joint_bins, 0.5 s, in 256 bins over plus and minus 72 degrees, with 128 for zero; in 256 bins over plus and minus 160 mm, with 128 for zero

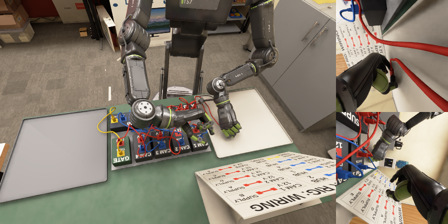R joints 66 6 -51 28 122 -77 -157, 627 34 169, 48 73 -48, -77 62 15, 13, tips 15 27 124, 15 67 125, 6 43 74, -10 41 66, -22 39 59. L joints 31 25 -65 92 -23 -85 27, 513 213 7, 23 76 -61, -96 29 0, 9, tips 17 -30 106, 18 -64 108, 6 -44 74, -10 -40 66, -22 -39 60. Torso joints 430. Base. Camera 856 -102 625, -57 1 -82, -6 100 5

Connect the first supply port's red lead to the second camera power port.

128 128 128 128 128 128 128 35 128 128 128 128 128 128 128 128 128 128 128 128 128 128 128 128 128 128 128 128 128 128 6 128 127 128 129 134 128 128 128 128 128 128 128 128 128 128 128 128 128 128
